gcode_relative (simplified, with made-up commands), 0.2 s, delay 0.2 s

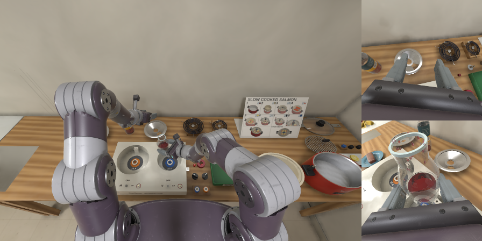R 466 97 165, 48 75 -46, 84 -54 0, 69. L 586 176 307, 72 -26 -64, -33 -94 0, 60. Base. Head 0 49. Camera 22 1 895, 66 0 -75, 0 -100 0

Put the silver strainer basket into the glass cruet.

T1 G91 G1 X0.0 Y0.0 Z0.0 A0.0 B0.0 C0.0 S58.6
M100 (base) 0.9 -63.5 0.1
